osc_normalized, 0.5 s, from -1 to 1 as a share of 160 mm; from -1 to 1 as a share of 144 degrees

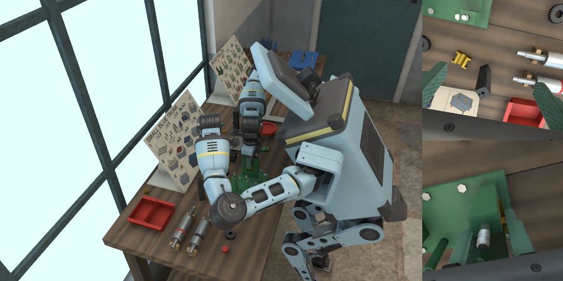R 340 94 84, 1 0 -100, 3 -100 0, 32. L 420 287 201, -1 0 -100, -1 100 0, 110. Base. Camera 3 1127 1083, 35 -70 -62, -92 -39 -7

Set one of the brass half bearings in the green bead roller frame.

[-0.001, 0.000, -0.029, 0.000, 0.000, 0.000, 0.64, 0.000, 0.000, 0.000, 0.000, 0.000, 0.000, -1.00, 0.000, 0.000, 0.000]
